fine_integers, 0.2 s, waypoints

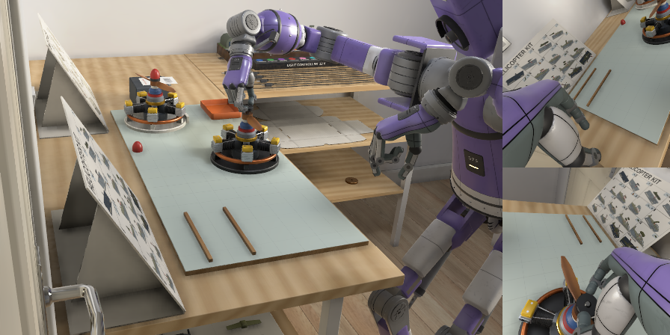R 386 -452 152, -18 16 -97, 87 49 -8, 16, tips 17 24 107, 18 64 108, 6 45 63, -10 43 55. L 462 70 214, 0 0 -100, -65 76 0, 18, tips 15 -25 125, 15 -70 126, 6 -44 74, -10 -40 66. Base. Camera 1300 679 675, -58 -70 -43, -79 62 6
38573,-45226,15169,-14671,-25014,-734,1616,1655,2353,10657,1825,6400,10794,649,4539,6250,-989,4341,5543,46204,7016,21415,10865,-29449,22,1751,1502,-2458,12452,1487,-7026,12584,606,-4392,7418,-978,-4008,6581,0,0,0

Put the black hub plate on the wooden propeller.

38575,-45227,14469,-14674,-25021,-738,1214,1600,2506,10541,1863,5893,10532,651,4548,6253,-987,4344,5535,46206,7016,21415,10867,-29448,22,1721,1492,-2470,12451,1465,-6973,12576,586,-4331,7365,-977,-4026,6513,-8,5,-1
